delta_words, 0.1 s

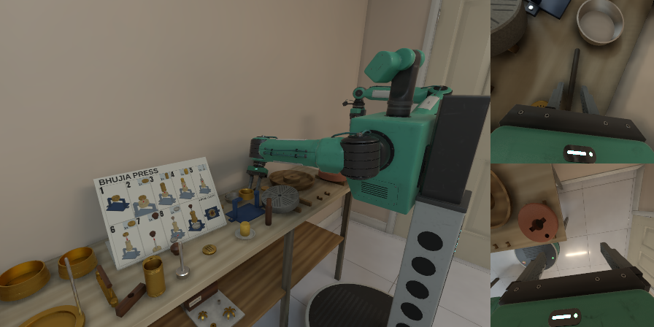R 682 240 1488, 0 100 0, 71 0 70, 110. L 45 534 1236, -24 86 -45, -88 0 47, 34. Base. Camera 550, 0 30 95, 100 0 0

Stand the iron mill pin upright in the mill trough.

R away 1 L right 3 down 2 away 2 tipaway 1 open 1
